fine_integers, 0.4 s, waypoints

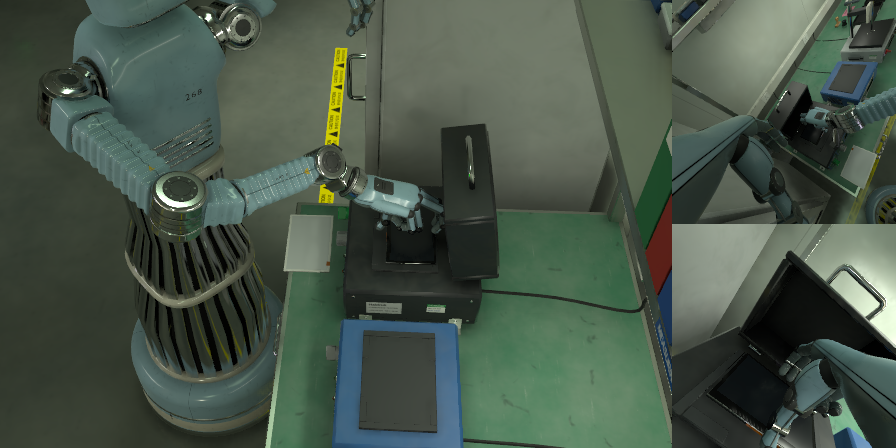R 521 253 944, 4 4 -100, 71 71 6, 96, tips 16 29 126, 25 141 127, 7 141 127, -10 63 71, -20 61 63. L 269 258 1332, -40 -15 -91, -85 -31 42, 108, tips 16 -23 126, 25 -155 127, 6 -155 127, -11 -156 122, -28 -156 103. Camera 1215 -524 2115, -51 43 -75, 66 75 -2
52080,25305,94368,11930,28805,865,9554,1635,2925,12631,2529,14124,12737,653,14135,12734,-951,6311,7120,-2033,6077,6256,26919,25840,133180,22618,-15870,-3482,10800,1611,-2286,12634,2491,-15522,12732,650,-15517,12728,-1140,-15588,12243,-2799,-15573,10311

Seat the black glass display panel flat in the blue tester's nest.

52109,25299,94393,11929,28805,866,9234,1540,2444,12534,2529,13408,12838,652,13404,12734,-989,6267,7121,-1963,6058,6234,26948,25843,133170,22616,-15883,-3469,10800,1609,-2286,12635,2492,-15525,12730,649,-15509,12731,-1141,-15582,12246,-2800,-15569,10315
